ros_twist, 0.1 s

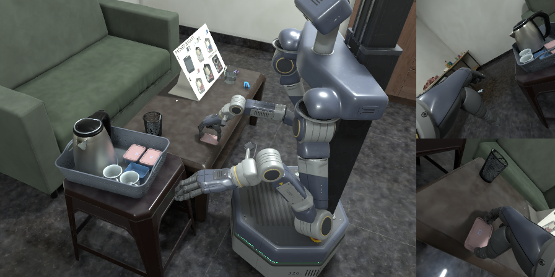R 360 -267 415, 1 0 -100, 91 -41 1, 70, tips 15 4 124, 23 90 126, 7 89 125, -10 40 66, -21 39 59. L 420 349 700, 41 0 -91, -91 0 -41, 96, tips 15 12 123, 21 -106 124, 4 -106 125, -13 -107 122, -28 -104 102. Base. Camera 425 1017 1477, -3 -77 -64, -100 2 3

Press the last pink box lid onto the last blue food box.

right_twist: {linear: {x: 0.000, y: 0.000, z: 0.000}, angular: {x: 0.00, y: 0.00, z: 0.00}}
right_gripper: {position: 0.053}
right_thumb: {thumb_x: 0.005, thumb_y: 0.084, thumb_z: -0.005}
right_index: {index_x: 0.000, index_y: -0.046, index_z: 0.001}
right_middle: {middle_x: 0.000, middle_y: -0.036, middle_z: -0.005}
right_ring: {ring_x: 0.000, ring_y: 0.000, ring_z: -0.015}
right_little: {little_x: 0.000, little_y: -0.001, little_z: -0.017}
left_twist: {linear: {x: 0.000, y: 0.000, z: 0.000}, angular: {x: 0.00, y: 0.00, z: 0.00}}
left_gripper: {position: 0.096}
left_thumb: {thumb_x: 0.000, thumb_y: 0.000, thumb_z: 0.000}
left_index: {index_x: 0.000, index_y: 0.000, index_z: 0.000}
left_middle: {middle_x: 0.000, middle_y: 0.000, middle_z: 0.000}
left_ring: {ring_x: 0.000, ring_y: 0.000, ring_z: 0.000}
left_little: {little_x: 0.000, little_y: 0.000, little_z: 0.000}
cmd_vel: {linear: {x: 0.000, y: 0.000}, angular: {z: 0.00}}
